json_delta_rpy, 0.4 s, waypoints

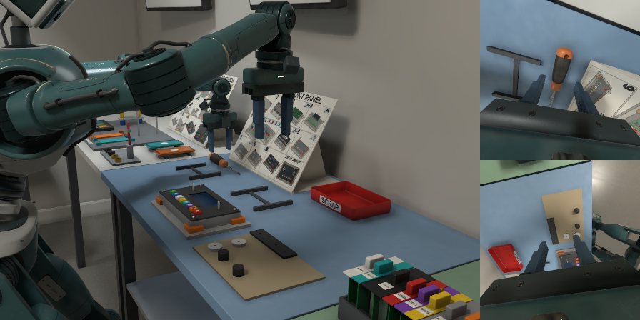R 498 -270 287, 0 0 -100, -96 -27 0, 50. L 566 478 63, 0 1 -100, 96 26 0, 56. Base. Camera 180 -1195 507, 25 93 -27, 96 -26 0

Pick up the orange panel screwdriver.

{"left": {"position": {"x": -2.8, "y": -0.1, "z": -45.4}, "rotation": {"roll": 0.0, "pitch": -0.4, "yaw": -0.8}, "grip": 0.38}, "base": {"forward": 0.0, "left": 0.1, "turn_left": 0.0}}
